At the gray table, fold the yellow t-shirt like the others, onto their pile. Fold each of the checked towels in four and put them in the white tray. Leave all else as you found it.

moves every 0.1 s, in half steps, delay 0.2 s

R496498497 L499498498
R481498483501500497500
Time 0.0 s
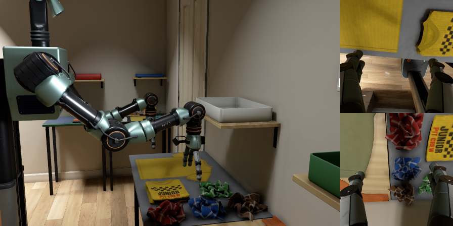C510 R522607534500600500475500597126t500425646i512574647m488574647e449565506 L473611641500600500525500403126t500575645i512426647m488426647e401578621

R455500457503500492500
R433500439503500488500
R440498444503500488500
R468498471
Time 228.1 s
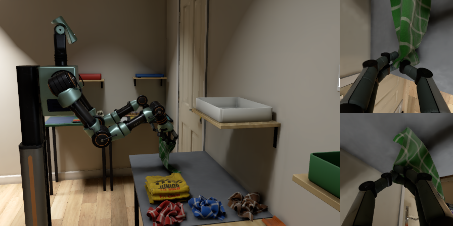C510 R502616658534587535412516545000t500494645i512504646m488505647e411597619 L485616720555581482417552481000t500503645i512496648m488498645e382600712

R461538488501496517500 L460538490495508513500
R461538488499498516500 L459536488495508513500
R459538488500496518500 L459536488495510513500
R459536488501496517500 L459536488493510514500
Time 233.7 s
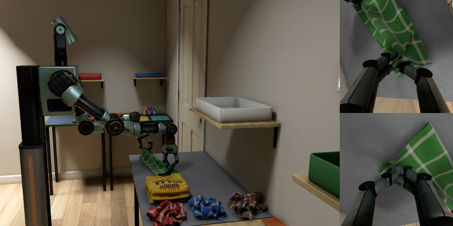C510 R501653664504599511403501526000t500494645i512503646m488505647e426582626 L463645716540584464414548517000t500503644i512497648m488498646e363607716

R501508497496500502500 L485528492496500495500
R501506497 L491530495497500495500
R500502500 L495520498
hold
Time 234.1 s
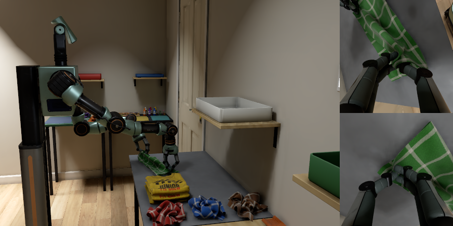C510 R501655664503600509403501526000t500494645i512503646m488505647e428580627 L459649713542582462415551515000t500503644i512497648m488498646e358608715

hold
hold
R496500497498500501500 L507498506501498497500
R496502497496500502500 L516498510501496497500
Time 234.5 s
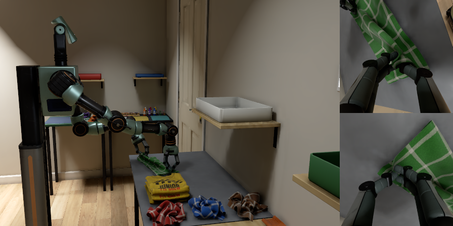C510 R501655665504600508403501526000t500494645i512503646m488505647e429579627 L459651713544581461416552515000t500503644i512497648m488498646e356608715

R499502498496500502500 L521500512503494496500
R499500498496500502500 L521500512
R497500499 L512500506502496499500
L503496501502498499500
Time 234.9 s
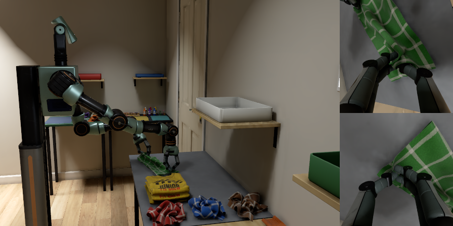C510 R501656664502600506403501526000t500494645i512503646m488505647e430577627 L462652715546581464417554513000t500503644i512497648m488498646e358608716

hold
R496496497
hold
L503500501501498502500t500480488i500520489m500515492
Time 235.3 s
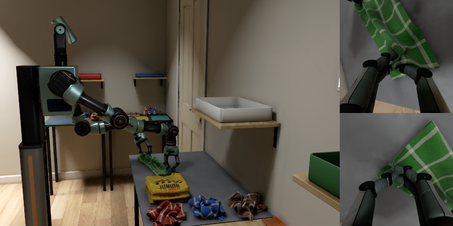C510 R501656664502600505403501526000t500494645i512503646m488505647e431575628 L464652716547581465417554512000t500503644i512497648m488498646e359608716

L509500505500494504500t500494495i500506494m500502497
L516498506500492504500t500513500i500488498m500487500
L517498508502492504500t500516501i500483499m500484501
L517498508502494504500t500523502i500480500m500478502
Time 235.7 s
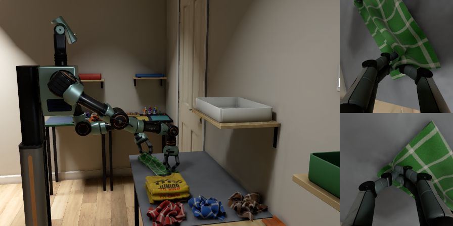C510 R501657664502600505403500526000t500494645i512503646m488505647e431575628 L465652716546582466415552510000t500503643i512496647m488497645e360608716

L515498508502494504500t500514501i500487500m500486501
L515498508502494504500t500506500i500495500m500493500
L515498508501494502500m500499500
L515498508501494502500t500499500
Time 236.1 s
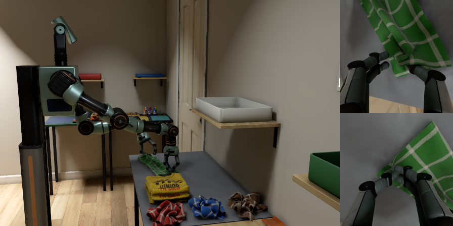C510 R501657664502600505403500526000t500494645i512503646m488505647e431575628 L469652718545584469413549507031t500525645i512477646m488477646e364607716

L515498508504494503500
L518498509504496503500
L516498510503496501500
L514498511501496502500
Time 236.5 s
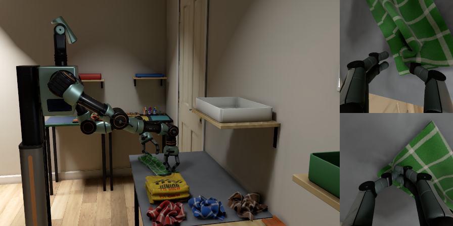C510 R501657664502600505403500526000t500494645i512503646m488505647e431575628 L472652720545585472412548504030t500524645i512477646m488477646e368605716

L514496511501496502500
L514498511504496503500
L514498511504496503500
L513498509504496503500
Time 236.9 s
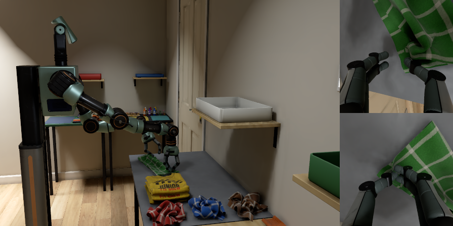C510 R501657664502600505403500526000t500494645i512503646m488505647e431575628 L476652723545586474412547502030t500524645i512477646m488477646e372604717

L514496511503494501500
L512496512502494504500
L511494515502496504500
L511494515504498503500
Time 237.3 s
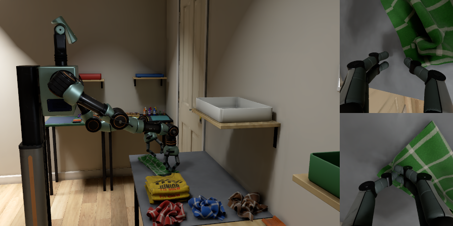C510 R501657664502600505403500526000t500494645i512503646m488505647e431575628 L479652725544587477411545500030t500524645i512477646m488477646e376602718

L511494515504496503500
L510492513504496505500
L509492514504496505500
L509492514504498505500
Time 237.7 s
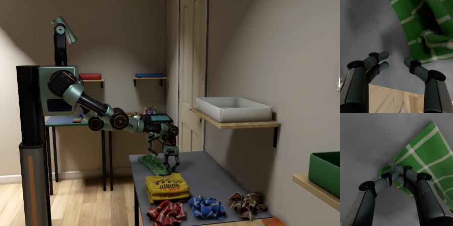C510 R501657664502600505403500526000t500494645i512503646m488505647e431575628 L482651728542589480410543498030t500524645i512477646m488477646e379600720

L510492515504498503500
L506492513502498504500
L503494505501498502500
hold
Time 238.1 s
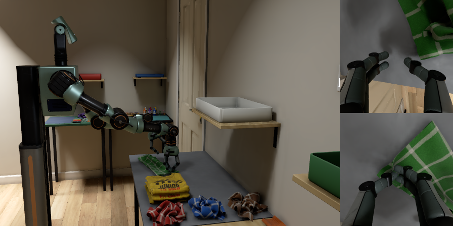C510 R501657664502600505403500526000t500494645i512503646m488505647e431575628 L484650732540590483408540498030t500524645i512477646m488477646e383598721

hold
L497498499
L496492497500496504500t500503500i500497500m500497500
L491476491499488512500
L488464484500480518500
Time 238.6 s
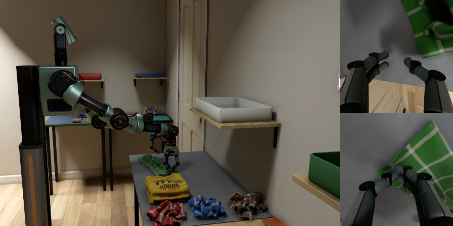C510 R501657664502600505403500526000t500494645i512503646m488505647e431575628 L484650732539591484408539497030t500524645i512477646m488477646e384598721

L484464481500478522500
L481472478498478523500
L480480476497478521500
L477490475497476521500
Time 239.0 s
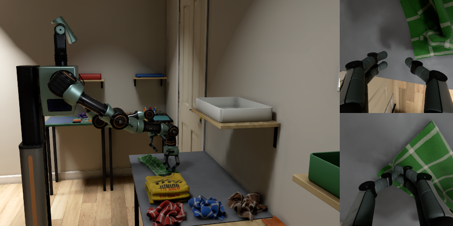C510 R501657664502600505403500526000t500494645i512503646m488505647e431575628 L482645730530594487405529486035t500527645i512474646m488474646e387596718

L474496473500478522500
L470502470500478522500
L469504466498478523500
L468512464499480521500
